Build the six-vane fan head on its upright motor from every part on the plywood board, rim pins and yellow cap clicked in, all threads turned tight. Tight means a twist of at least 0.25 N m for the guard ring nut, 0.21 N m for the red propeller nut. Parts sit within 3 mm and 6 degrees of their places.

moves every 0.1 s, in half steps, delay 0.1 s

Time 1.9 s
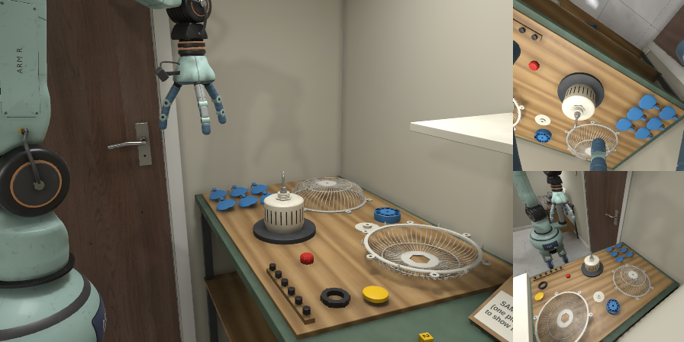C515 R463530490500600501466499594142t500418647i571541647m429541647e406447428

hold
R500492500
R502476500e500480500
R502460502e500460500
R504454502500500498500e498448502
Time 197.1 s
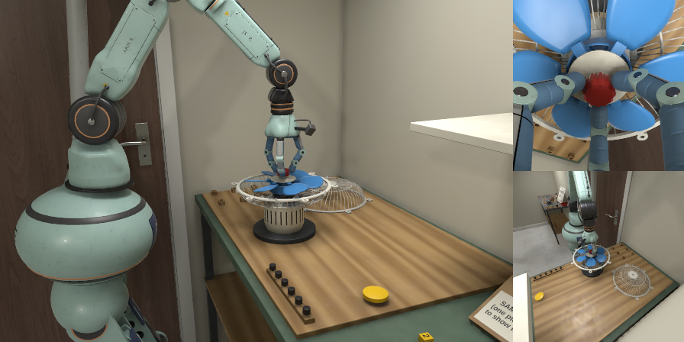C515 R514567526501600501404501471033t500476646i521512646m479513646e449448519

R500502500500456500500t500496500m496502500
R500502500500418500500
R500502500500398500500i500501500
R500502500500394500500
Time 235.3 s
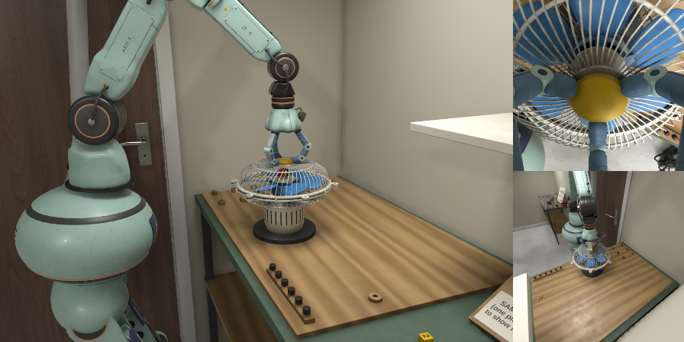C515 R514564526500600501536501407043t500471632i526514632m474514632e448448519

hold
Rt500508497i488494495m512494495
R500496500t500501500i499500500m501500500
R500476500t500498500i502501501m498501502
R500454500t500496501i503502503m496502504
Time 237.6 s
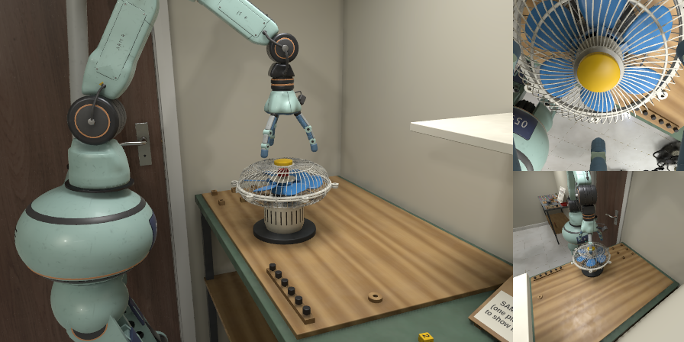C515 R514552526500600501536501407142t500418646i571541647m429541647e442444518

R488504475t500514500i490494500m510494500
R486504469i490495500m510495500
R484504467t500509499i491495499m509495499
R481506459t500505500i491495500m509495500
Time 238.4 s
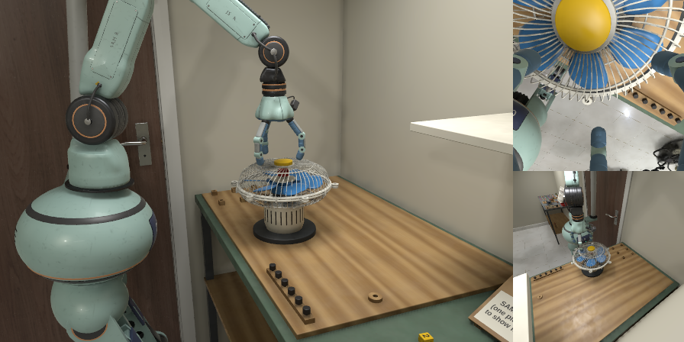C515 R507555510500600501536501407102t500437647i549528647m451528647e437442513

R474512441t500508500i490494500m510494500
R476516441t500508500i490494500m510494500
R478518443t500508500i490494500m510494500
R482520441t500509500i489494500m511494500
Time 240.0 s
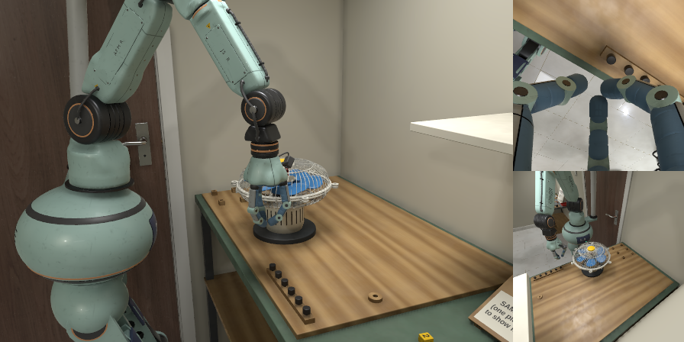C515 R502585469500600500536500407006t500484644i507504642m493504642e456455493

R509546485t500496503i509506505m491505505
R505540490
R502532494
R500528496
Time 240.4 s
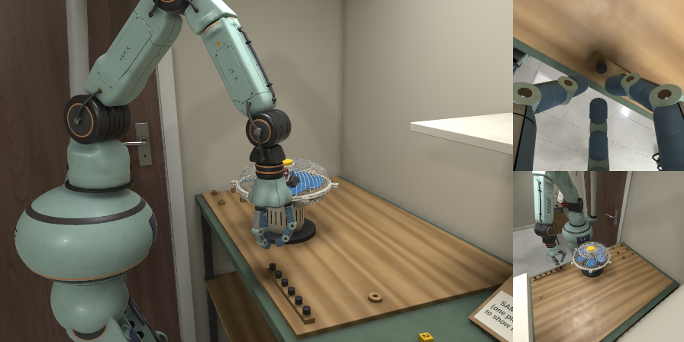C515 R503594466500600500536500407021t500480647i515509647m485509647e461461489

R502526498i501500500m499501500
R502516500
R500506500
hold
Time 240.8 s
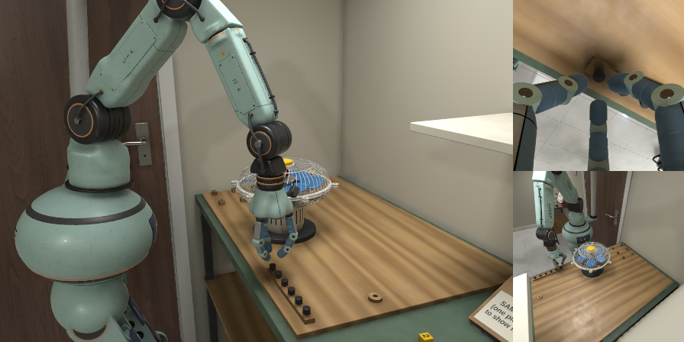C515 R504598466500600500536500407023t500480647i517510647m483510647e463463488

hold
R500514500
R502530502500498500500
R502534502
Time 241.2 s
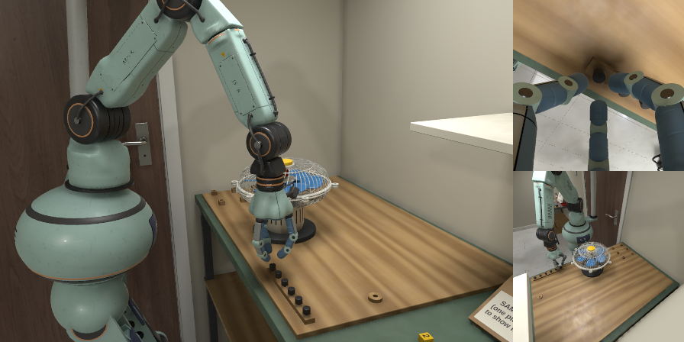C515 R503601466500600500536500407023t500480647i517510647m483510647e465465488

R500530500
R498518500
hold
hold
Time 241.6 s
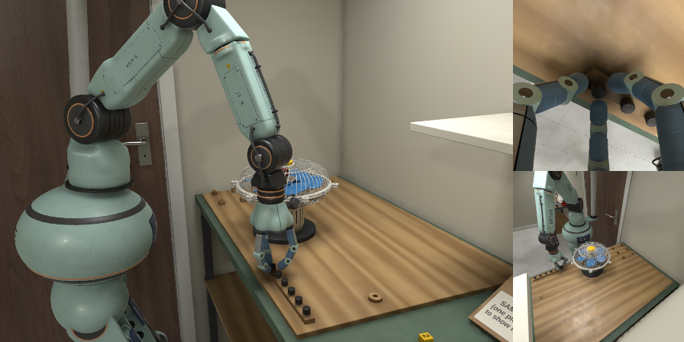C515 R504606466500600500536500407023t500480647i517510647m483510647e467468487

R500500500
Rt500505500i495497500m505497500
hold
Rt500505500i495497500m505497500
Rt500505500i495497500m505497500
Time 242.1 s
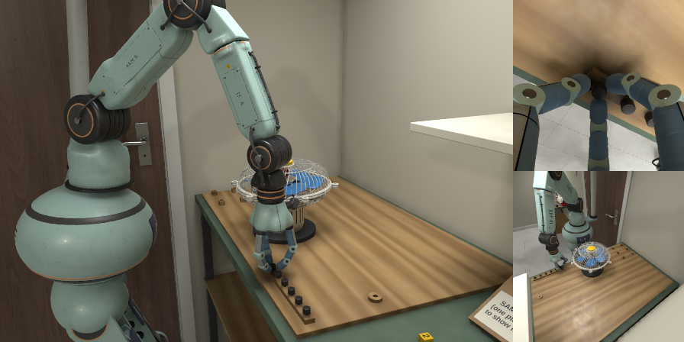C515 R504606466500600500536500407015t500484647i513507647m487508647e467468487

Rt500505500i497498500m503498500
Rt500504498i494497497m506497497
Rt500511494i484491490m516491490
Rt500518489i476486482m524486482
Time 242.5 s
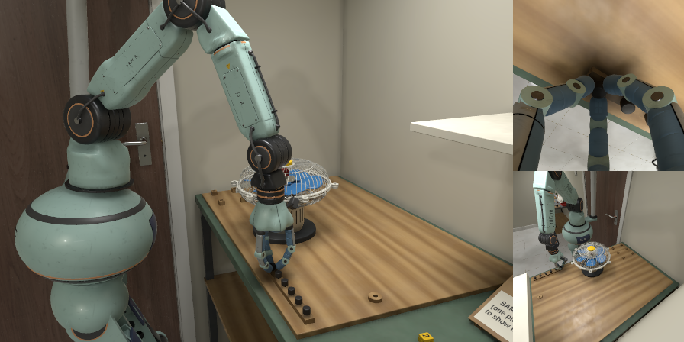C515 R504606466500600500536500407011t500487647i512507647m489507647e467468487

R500496500t500520487i473485479m526485479
R500476500i474485480m526485480
R500450500t500519488m525486481
R500418504500502500500t500519489
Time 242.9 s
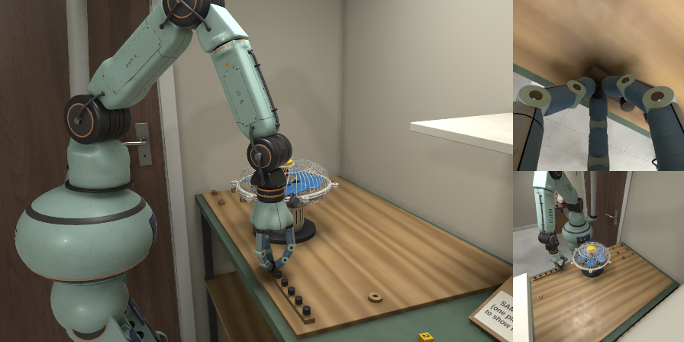C515 R504602466500600500536500407008t500488646i511506646m490506646e464464488

R499396510
R490390535
R484398561
R479408583500502500500
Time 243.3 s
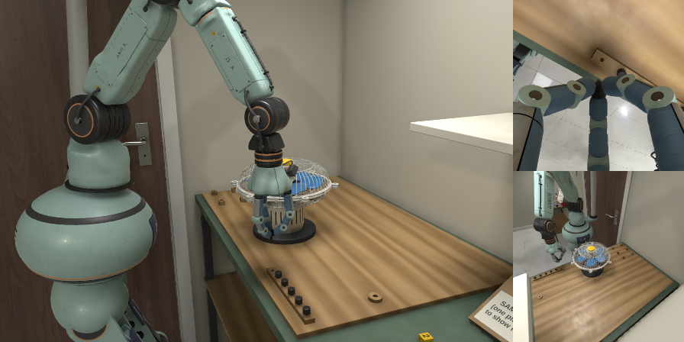C515 R502581471501600500536499407008t500488646i511506646m490506646e450450497

R476420594
R474428602502502502500
R475434606
R481440613
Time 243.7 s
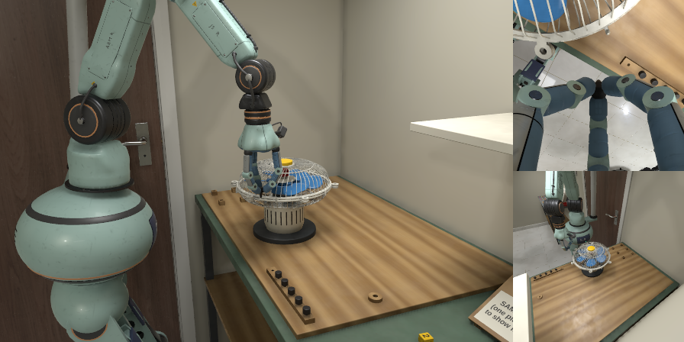C515 R497563492501600500534499406008t500488646i511506646m490506646e434441509

R487450617
R496460623502502502500
R504470624
R514484625502502500500
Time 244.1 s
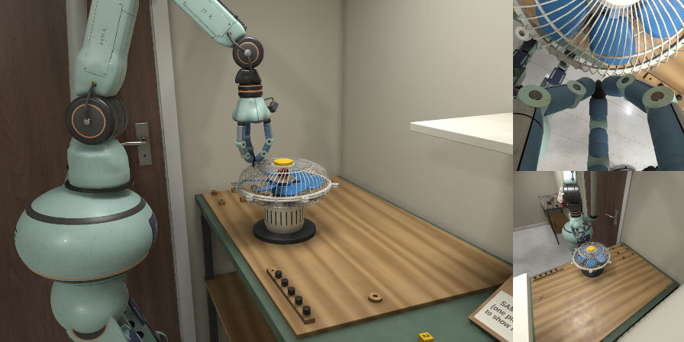C515 R494553517501600500533499406008t500488646i511506646m490506646e426438516

R522494625502502500500
R530504628
R532516624
R529542610502502500500
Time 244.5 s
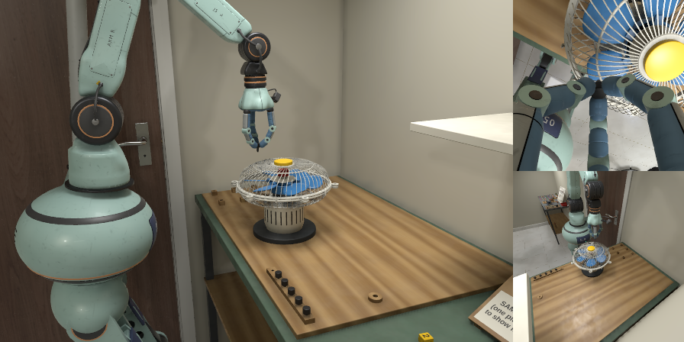C515 R499552544501600500533499405008t500488646i511506646m490506646e433441523

R523566585
R513572551
R507562522
R502536506
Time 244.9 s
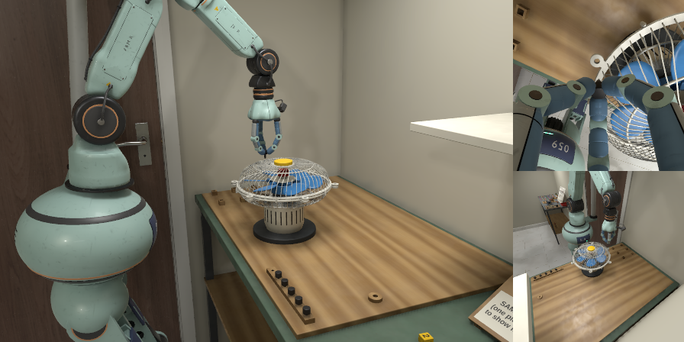C515 R503564559500600500532500405008t500488646i511506646m490506646e443447531

R500514500
hold
R500502500
hold
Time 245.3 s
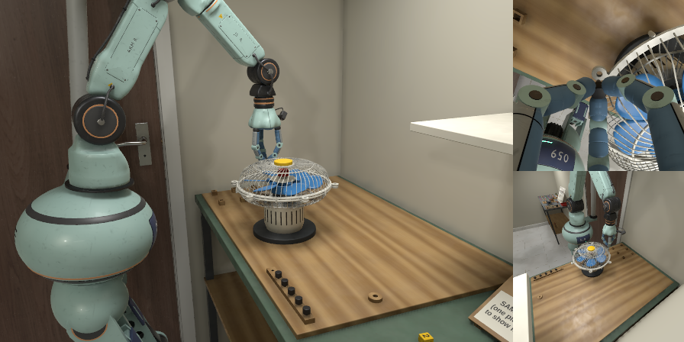C515 R503567559501600500532500405008t500488646i511506646m490506646e444448531

R502510502i473486479m526487481
R502520502
R500524502
R500520500
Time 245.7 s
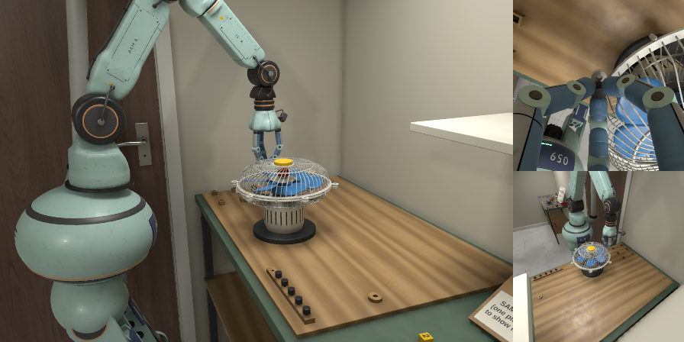C515 R503570560501600500532500405008t500488646i511506646m490506646e446449532

R500512500
hold
hold
hold
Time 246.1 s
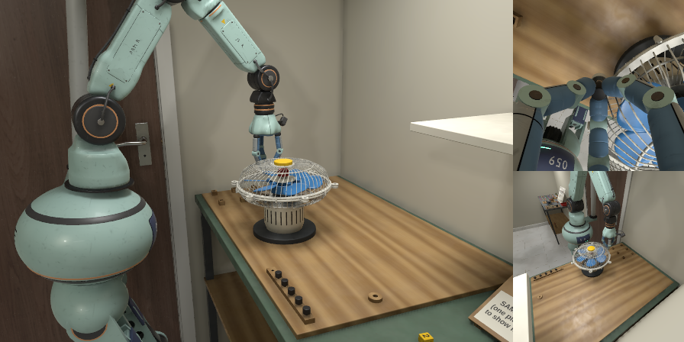C515 R503572559501600500532500405008t500488646i510506646m490506646e447450532

hold
R500512502
R500520502
R500526502
